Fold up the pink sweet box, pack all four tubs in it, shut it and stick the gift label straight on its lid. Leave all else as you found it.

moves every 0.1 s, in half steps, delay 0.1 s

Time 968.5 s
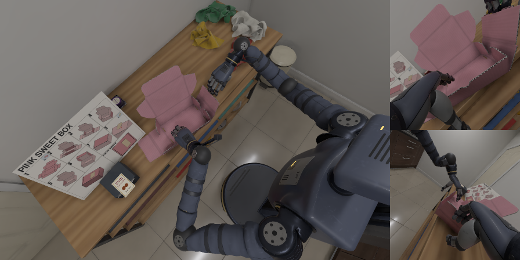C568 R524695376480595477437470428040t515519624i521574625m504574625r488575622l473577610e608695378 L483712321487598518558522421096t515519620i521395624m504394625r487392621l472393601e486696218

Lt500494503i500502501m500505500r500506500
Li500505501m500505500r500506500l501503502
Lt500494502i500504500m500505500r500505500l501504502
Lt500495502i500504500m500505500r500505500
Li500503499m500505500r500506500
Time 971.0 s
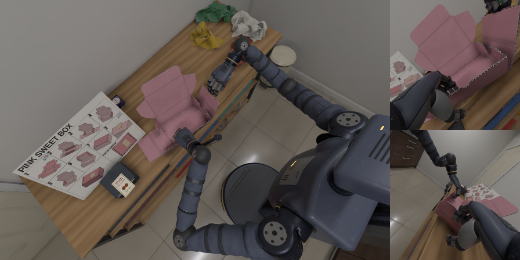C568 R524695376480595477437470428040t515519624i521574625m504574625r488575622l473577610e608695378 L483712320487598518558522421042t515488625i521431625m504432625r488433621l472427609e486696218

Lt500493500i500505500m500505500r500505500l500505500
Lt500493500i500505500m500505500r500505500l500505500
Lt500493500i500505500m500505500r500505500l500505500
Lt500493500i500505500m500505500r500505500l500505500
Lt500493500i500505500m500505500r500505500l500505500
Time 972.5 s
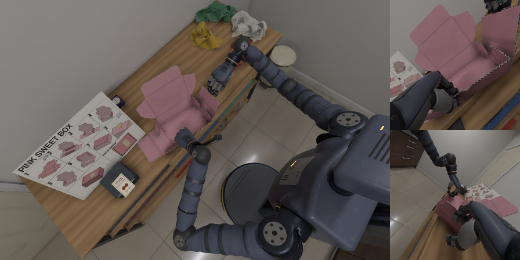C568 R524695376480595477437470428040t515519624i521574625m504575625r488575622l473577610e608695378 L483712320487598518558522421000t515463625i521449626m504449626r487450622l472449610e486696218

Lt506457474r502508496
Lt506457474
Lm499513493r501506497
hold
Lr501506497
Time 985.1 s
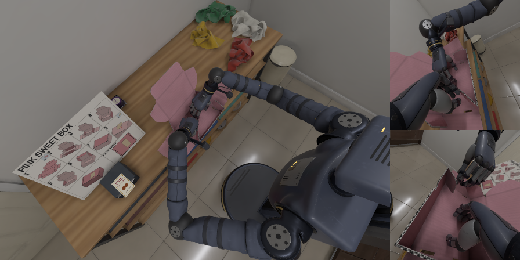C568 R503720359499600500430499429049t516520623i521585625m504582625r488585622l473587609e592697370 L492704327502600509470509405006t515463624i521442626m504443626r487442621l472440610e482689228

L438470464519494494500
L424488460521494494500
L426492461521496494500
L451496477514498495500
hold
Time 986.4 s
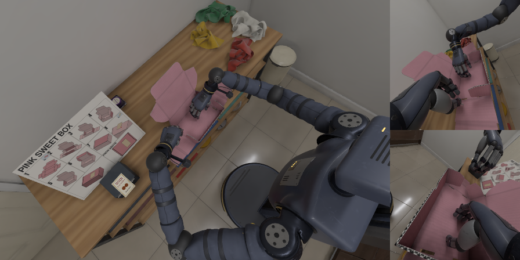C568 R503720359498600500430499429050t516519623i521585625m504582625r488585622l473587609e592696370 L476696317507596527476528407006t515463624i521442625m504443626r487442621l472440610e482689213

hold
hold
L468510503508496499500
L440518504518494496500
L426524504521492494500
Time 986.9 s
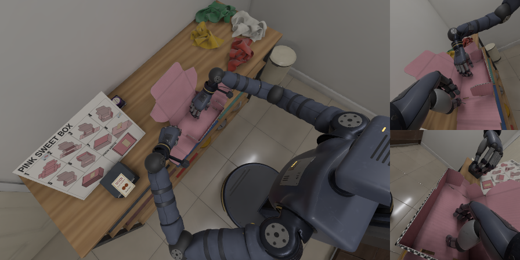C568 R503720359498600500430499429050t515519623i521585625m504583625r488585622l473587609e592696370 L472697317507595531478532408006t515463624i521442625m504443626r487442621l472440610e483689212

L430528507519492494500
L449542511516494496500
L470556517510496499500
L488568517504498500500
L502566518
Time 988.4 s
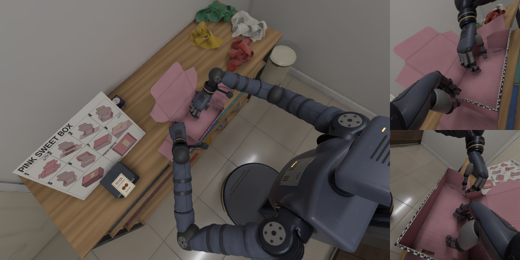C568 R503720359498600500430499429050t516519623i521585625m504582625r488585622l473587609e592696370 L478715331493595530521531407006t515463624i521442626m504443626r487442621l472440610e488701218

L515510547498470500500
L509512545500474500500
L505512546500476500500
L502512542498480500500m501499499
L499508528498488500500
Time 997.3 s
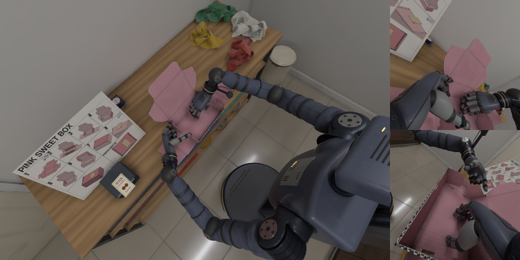C568 R503720359498600500430499429050t516518623i521585625m504582625r488585622l473587609e592696370 L476702329561514578580490440071t515512623i515396624m506457574r490460566l479461560e513727221

hold
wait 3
Li500498499
Li500497499
hold
hold
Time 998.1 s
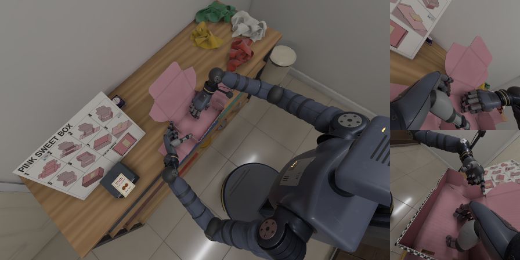C568 R503720359498600500430499429051t516518623i521585625m504582625r488585622l473587609e592696370 L476703329560514578580490440071t515512623i516396624m506457574r490460566l479461560e514727220

hold
Li500501500
L499504506
L499504512
L499506514
L499510508
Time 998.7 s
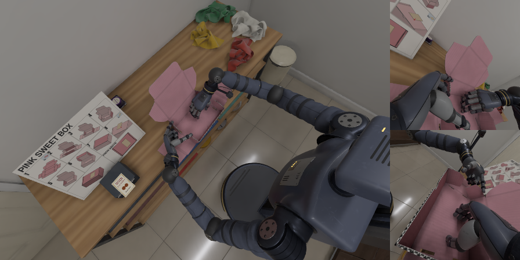C568 R503720359498600500430499429051t516518623i521585625m504582625r488585622l473587609e592696370 L477703329560514578580490440072t515512623i516394623m506457574r490460566l479461560e514727221

L498510504500498500500
hold
L498506504i499500500
hold
hold
Li498501500
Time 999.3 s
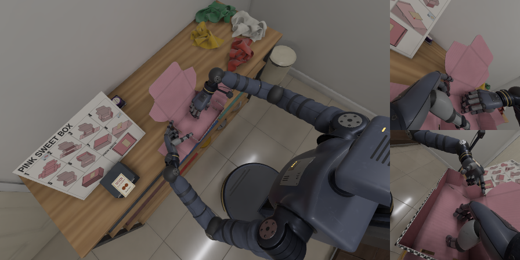C568 R503720359498600500430499429051t516518623i521585625m504583625r488585622l473587609e592696370 L477704330560514579580490441072t515512623i516394623m506457574r490460566l479461560e515728221

hold
hold
hold
Li498502500
Li498503501
Li498504501
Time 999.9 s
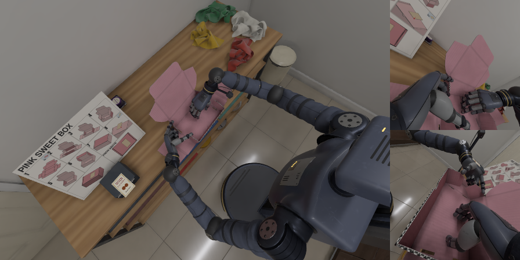C568 R503720359498600500430499429051t516518623i521585625m504583625r488585622l473587609e592696370 L477704330560514579580490441071t515512623i516395624m506457574r490460566l479461560e515728221

Li498505501
Li498505501
hold
Li499503501
hold
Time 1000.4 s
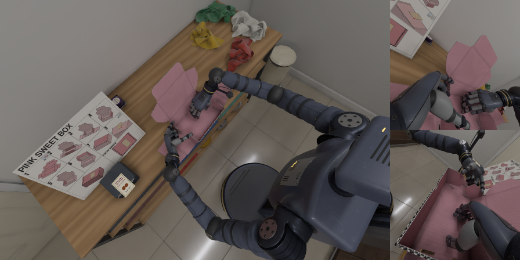C568 R503720359498600500430499429051t516518623i521585625m504583625r488585622l473587609e592696370 L477704330560514579580490441068t515512623i515401625m506457574r490460566l479461560e515728221

hold
Li499501500
hold
hold
Li499499499
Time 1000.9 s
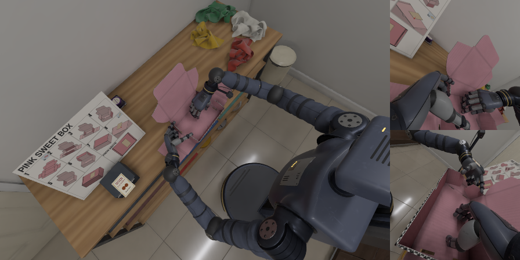C568 R503720359498600500430499429051t516518623i521585625m504583625r488585622l473587609e592696370 L477704330560514579580490441067t515512623i515403626m506457574r490460566l479461560e515728221

hold
hold
Li499499500
L500504502498500498500
L506506499498500496500i499500500
L512506495495500494500i500501500
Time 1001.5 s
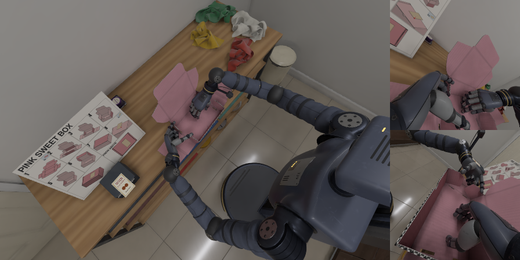C568 R503720359498600500430499429051t516518623i521585625m504583625r488585622l473587609e592696370 L477704330560514579580490441068t515512623i515402626m506457574r490460566l479461560e515728221

L514506495495500494500i500502500
L514508495i499501500
L514508495
L513510493i499501500
L514510495500502500500
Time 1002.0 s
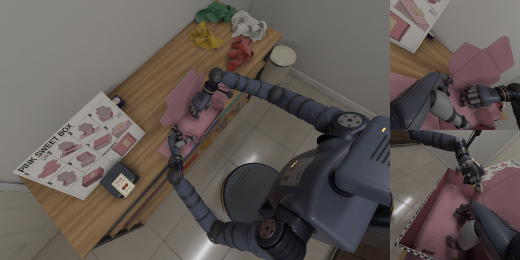C568 R503720359498600500430499429051t516518623i521585625m504583625r488585622l473587609e592696370 L482705327560514579580487442067t515512623i516404626m506457574r490460566l479461560e517729218

L512512497502502502500i499502501
L506510499505500506500
L500510500505500506500
L498508502i498502500
L496506504500500500500i498501500
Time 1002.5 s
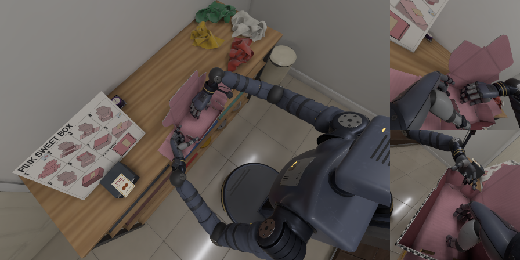C568 R503720359498600500430499429051t516518623i521585625m504583625r488585622l473587609e592696370 L484707326560514579580492441067t516512623i516405627m506457574r490460566l479461560e520730215

Li498500499
Lt498500500i498499499
hold
Li498498499
hold
Lt498499500
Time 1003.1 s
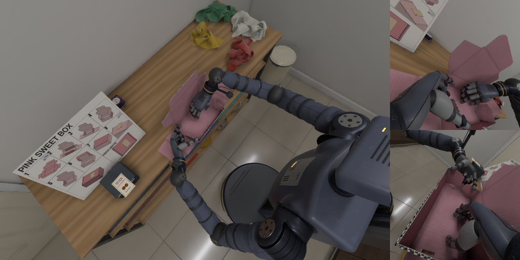C568 R503720359498600500430499429051t515518623i521585625m504583625r488585622l473587609e592696370 L484707326560514579580492441067t516513623i516405626m506457574r490460566l479461560e521730215

Li498499500
L496506504
Lt497500500i498500500
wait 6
Li499500500
hold
hold
hold
hold
Li499499500
hold
hold
L495508507502500502500t497499499
L493510509505500506500i498499499
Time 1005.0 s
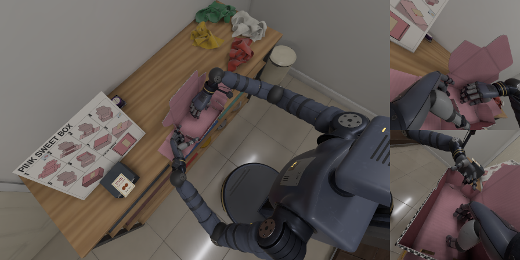C568 R503720359498600500430499429051t515518623i521585625m504583625r488585622l473587609e592696370 L484707326560514579580493441067t515512623i516404626m506457574r490460566l479461560e521730215

L493510509t497498500
Lt495498500i498497499
Lt495496501
Lt494495501i499497499
Lt495494502i499504501
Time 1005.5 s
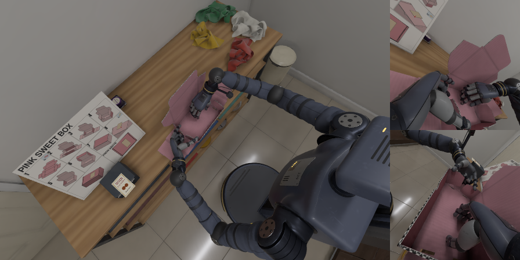C568 R503720359498600500430499429051t515518623i521585625m504583625r488585622l473587609e592696370 L484707326559514579580496441066t518511623i515404626m506457574r490460566l479461560e521731216

Lt501477501
Lt501479500i499502501
L494508505t499487499i499499500
L494508505500500500500t498504499i499496499
Lt498511499i499494498
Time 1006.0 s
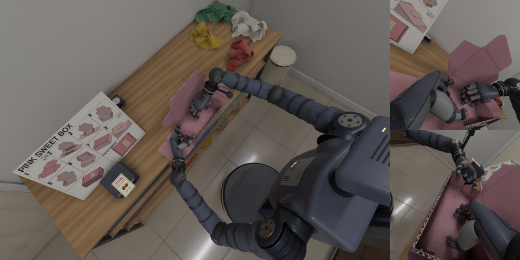C568 R503720359498600500430499429051t515518623i521585625m504583625r488585622l473587609e592696370 L483707326559514579580496441045t520491624i516406627m506457574r490460566l479461560e521731216

L496506504t498512499i499491497
hold
hold
hold
hold
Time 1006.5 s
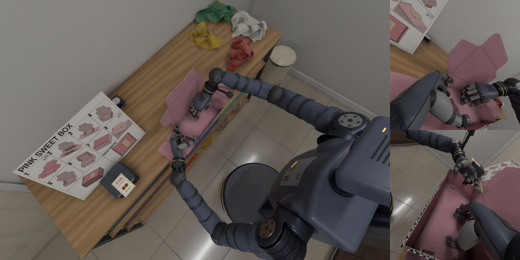C568 R503720359498600500430499429051t515518623i521585625m504583625r488585622l473587609e592696370 L483707326559514579580497441060t520503623i517400625m506457574r490460566l479461560e521731216

hold
L496510504500500502500
L498512504502500504500
L498512504
hold
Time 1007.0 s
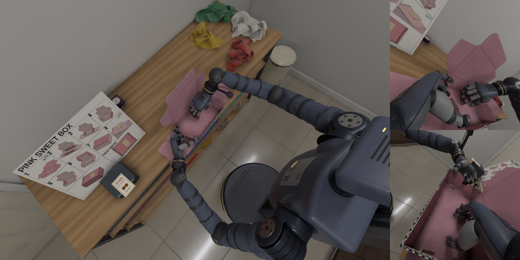C568 R503720359498600500430499429051t515518623i521585625m504583625r488585622l473587609e592696370 L484707326559514580581499441061t522504623i517399625m506457574r490460566l479461560e522731216

hold
Lt497484501
Lt497482501
Lt497485501
Lt496499501i498497499
Lt497505500i498496498
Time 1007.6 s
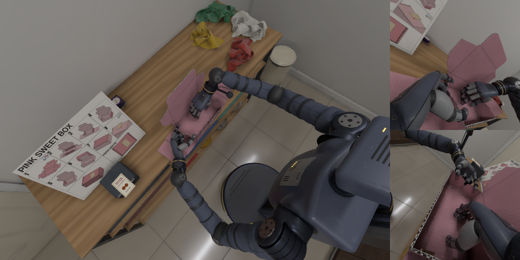C568 R503720359498600500430499429051t515518623i521585625m504583625r488585622l473587609e592696370 L484708326559514580580499441046t522489624i517399625m506457574r490460566l479461560e522731216

Li498494498
Lt497502500i498493498
hold
hold
hold
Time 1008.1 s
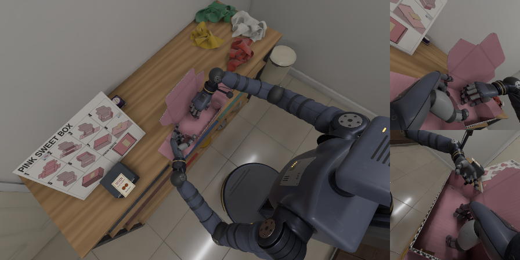C568 R503720359498600500430499429051t515518623i521585625m504583625r488585622l473587609e592696370 L484707326559514580580500441053t522493625i517393623m506457574r490460566l479461560e522731216

L497512506
L497514508
hold
L497512506
hold
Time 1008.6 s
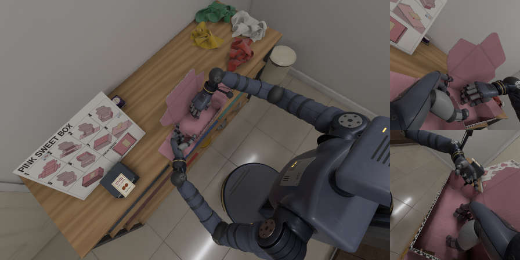C568 R503720359498600500430499429051t515518623i521585625m504583625r488585622l473587609e592696370 L484708326559514580580500441053t523493625i518394624m506457574r490460566l479461560e522731216

hold
Lt497487500i505499500
Lt497486500i506498499
Lt497489500
Lt497499500
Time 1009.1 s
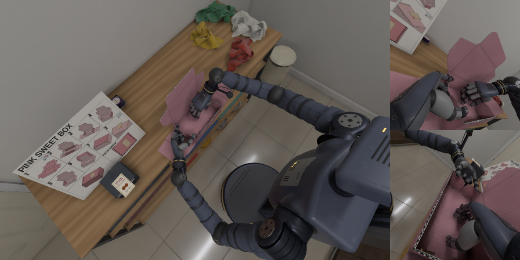C568 R503720359498600500430499429051t515518623i521585625m504583625r488585622l473587609e592696370 L484708326559514580580499441044t523484625i522394624m506457574r490460566l479461560e522731216

Lt498504501i501495498
Lt498505500i502492497
Li503492496
hold
hold
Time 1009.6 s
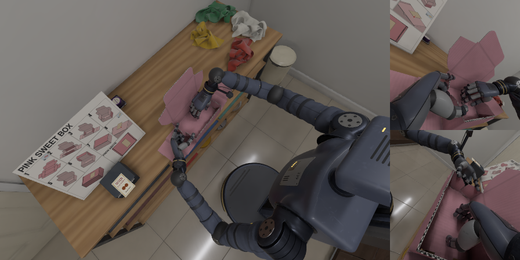C568 R503720359498600500430499429051t515518623i521585625m504583625r488585622l473587609e592696370 L484708326559514580580499441047t524485625i526390623m506457574r490460566l479461560e522731216

hold
hold
L500508502495500492500
L502512500491500487500
L502512500491500491500
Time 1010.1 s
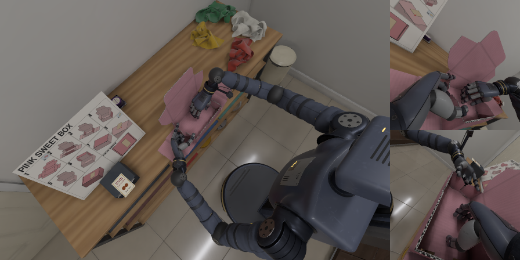C568 R503720359498600500430499429051t515518623i521585625m504583625r488585622l473587609e592696370 L484709326559513579580495441047t524486625i528391623m506457574r490460566l479461560e522731216

Lt497499500i499498499
Lt497496500i501496498
Li502496498
Lt497498500i503496498
Lt497501500i503496498
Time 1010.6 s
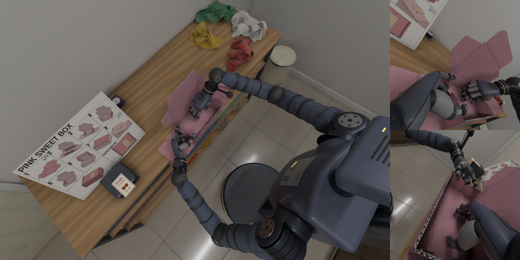C568 R503720359498600500430499429051t515518623i521585625m504583625r488585622l473587609e592696370 L485709326560514579580492441043t525483625i530392623m506457574r490460566l479461560e522731215

Lt497503500
hold
hold
hold
hold
L498510504495500494500
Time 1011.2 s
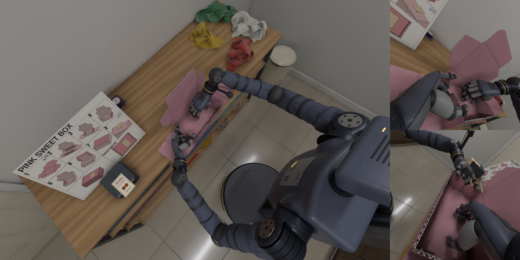C568 R503720359498600500430499429051t515518623i521585625m504583625r488585622l473587609e592696370 L485709326560514579580491441045t526484625i532392623m506457574r490460566l479461560e522731215

L498514504495500490500
L498514504497500490500
L498512504503500492500i500497499
L497512506505500493500
L497512506505500493500i501497499
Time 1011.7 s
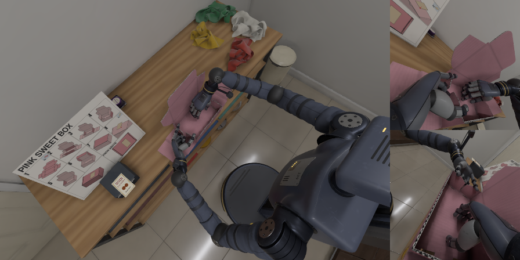C568 R503720359498600500430499429051t515518623i521585625m504583625r488585622l473587609e592696370 L485710325560511579580487441046t526485625i535392623m506457574r490460566l479461560e522731215

Li501499499
Li501500500
Lt496499500i501499499
hold
L496508504500500498500
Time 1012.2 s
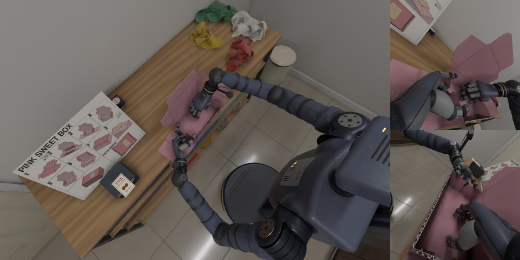C568 R503720359498600500430499429051t515518623i521585625m504583625r488585622l473587609e592696370 L485710326561507579579487441046t527485625i538393623m506457574r490460566l479461560e523732215

L496508504502500498500
L496508504504500496500
L497508506506500495500
L499508506506500495500
hold
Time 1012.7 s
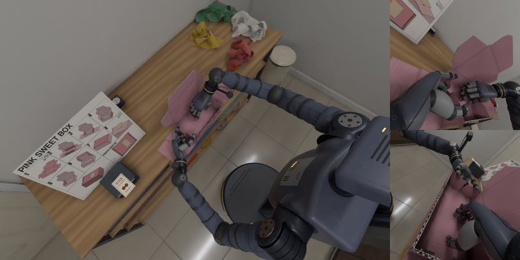C568 R503720359498600500430499429051t515518623i521585625m504583625r488585622l473587609e592696370 L485710326561503579579486440044t527485624i538395623m506457574r490460566l479461560e524732216

Li501498499
Li503498499
hold
L496508504t494498500i493500501
Lt495489500i489501501
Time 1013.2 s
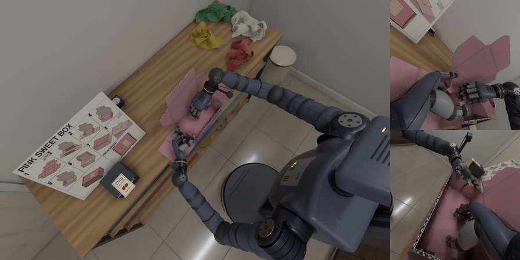C568 R503720359498600500430499429051t515518623i521585625m504583625r488585622l473587609e592696370 L485710326561502579579486440045t526484624i540393623m506457574r490460566l479461560e525733216

Li489501501
Li490497499
L496510504500500498500t496497500i492492497
L498512504i493491497
Li494491497
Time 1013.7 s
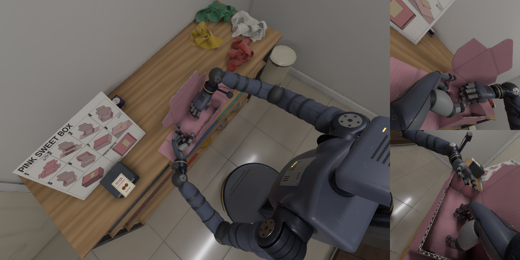C568 R503720359498600500430499429051t515518623i521585625m504583625r488585622l473587609e592696370 L485709326561501579579488440035t523475625i530395624m506457574r490460566l479461560e525733216

hold
hold
hold
hold
R503530506
R500518504501496494500
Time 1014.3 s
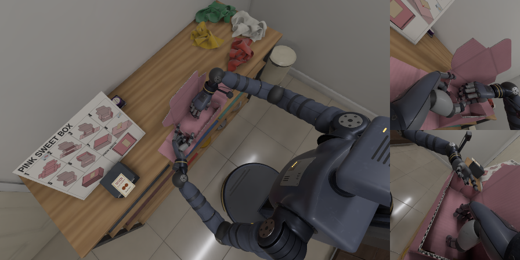C568 R503720359498600500430499429051t515518623i520585625m504583625r488585622l473587609e592696370 L486709326561501579579489440036t523475624i529392623m506457574r490460566l479461560e526733216

R498506502501494494500
R496492500502492496500
R496476496502490498500t500497500m500501500 L494514505
R499442494m500501500
R509416491
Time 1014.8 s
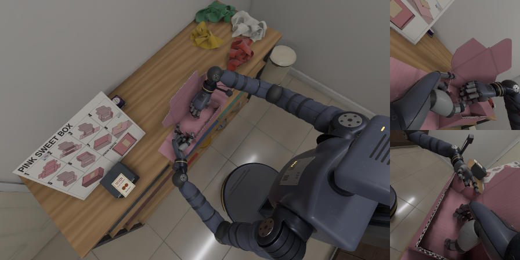C568 R503718359500600501434501425058t515511624i521584626m504584625r488585622l473587609e590694370 L485709326561501580579489440036t523475625i529392623m506457574r490460566l479461560e526733216

R516404494498500500500
R522412504
R537434532494500503500
R554458559491502507500
R562476574487502509500
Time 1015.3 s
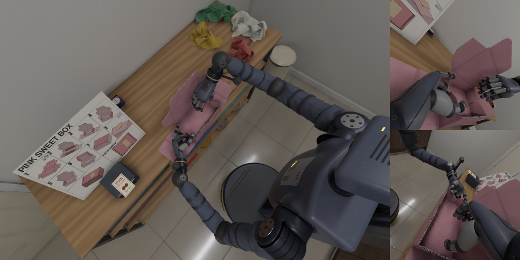C568 R509695360499600500435499424060t515509624i521584626m504584625r488585622l473587609e590686374 L485709326561501579579489440036t523475625i529392623m506457574r490460566l479461560e525733216

R564486580487502509500
R562490580489502509500
R562492580489502509500
R562498580487504511500
R563504582483508514500
